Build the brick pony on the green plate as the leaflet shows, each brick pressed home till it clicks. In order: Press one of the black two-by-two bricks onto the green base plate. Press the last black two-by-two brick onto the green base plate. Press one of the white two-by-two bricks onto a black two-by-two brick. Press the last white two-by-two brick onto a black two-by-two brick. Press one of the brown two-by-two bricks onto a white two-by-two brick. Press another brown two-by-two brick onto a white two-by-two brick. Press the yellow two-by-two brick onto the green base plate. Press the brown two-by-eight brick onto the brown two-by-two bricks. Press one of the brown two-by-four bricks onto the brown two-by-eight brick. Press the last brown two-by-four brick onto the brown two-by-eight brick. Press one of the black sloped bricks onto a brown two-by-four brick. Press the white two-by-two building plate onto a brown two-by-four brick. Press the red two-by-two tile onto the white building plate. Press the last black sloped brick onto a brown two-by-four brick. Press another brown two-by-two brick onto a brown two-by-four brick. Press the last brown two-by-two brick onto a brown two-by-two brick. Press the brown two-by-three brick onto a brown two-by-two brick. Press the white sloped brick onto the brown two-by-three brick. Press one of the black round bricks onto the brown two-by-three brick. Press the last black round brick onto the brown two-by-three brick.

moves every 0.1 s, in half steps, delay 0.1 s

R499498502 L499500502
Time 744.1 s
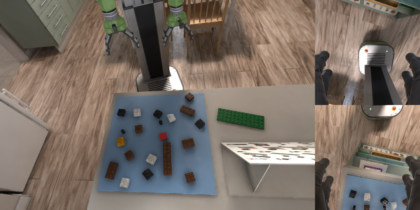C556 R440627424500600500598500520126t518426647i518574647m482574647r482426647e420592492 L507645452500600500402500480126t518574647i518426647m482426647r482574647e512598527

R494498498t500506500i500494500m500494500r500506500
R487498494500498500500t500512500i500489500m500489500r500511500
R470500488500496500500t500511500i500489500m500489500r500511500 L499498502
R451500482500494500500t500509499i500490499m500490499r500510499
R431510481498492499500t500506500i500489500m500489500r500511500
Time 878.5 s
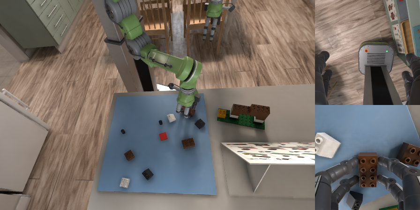C556 R511670355500600500556500583029t519478647i518524647m482523647r482478647e462621413 L554645463500600500457500410126t518574647i518426647m482426647r482574647e497599512

Rt500520492i500474489m500475490r500525489
Rt500530485i500460479m500461479r500539478
Rt500532483i500457475m500458475r500542475
Ri500457475
Rr500541476
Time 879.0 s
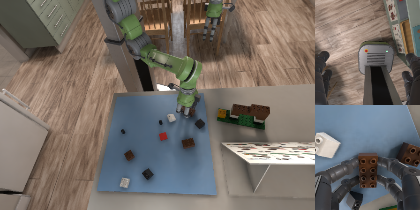C556 R511670355500600500556500583025t519481645i518522646m482521646r482480645e462621413 L554645463500600500457500410126t518574647i518426647m482426647r482574647e497599511

hold
Rt499530484
R498498501
R498490501
R500478500
R505460497500498500500
R515444492
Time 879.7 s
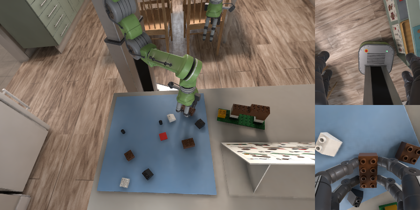C556 R511666354500600500556500583025t518481645i518522646m482521646r482481645e463620413 L554645463500600500457500410126t518574647i518426647m482426647r482574647e497599511

R532430482500496500500
R547424472500494500500
R563430466502492501500
R574438464502490501500
R582448465500488500500
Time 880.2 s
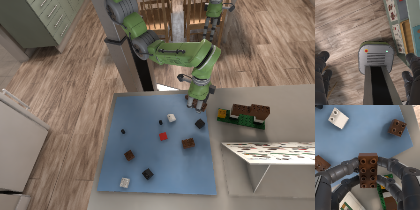C556 R525648347500600500551500586025t518481645i518522646m482521646r482481645e476610400 L554645462500600500457500410126t518574647i518426647m482426647r482574647e497599511

R588456468498488499500
R591466477498486499500
R595474485499484498500
R597482496499484498500
R590492504499486498500
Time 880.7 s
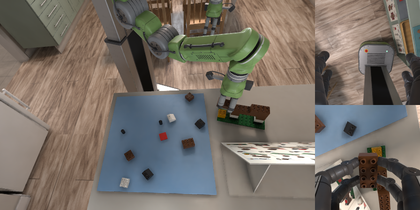C556 R550640341499600500538500592025t518481645i518522646m482521646r482481645e495600388 L554645462500600500457500410126t518574647i518426647m482426647r482574647e497599512

R571504513499488498500
R552512516499488498500
R527516514
R511514507
R501510504
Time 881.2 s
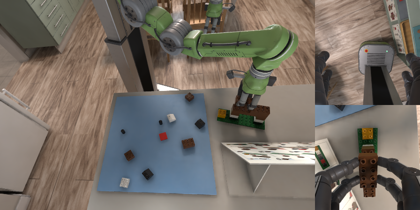C556 R563643343499600500531500595025t518481645i518522646m482521646r482481645e502597388 L554645463500600500457500410126t518574647i518426647m482426647r482574647e497599512

hold
hold
hold
R498510501500496500500
R498522499502494499500
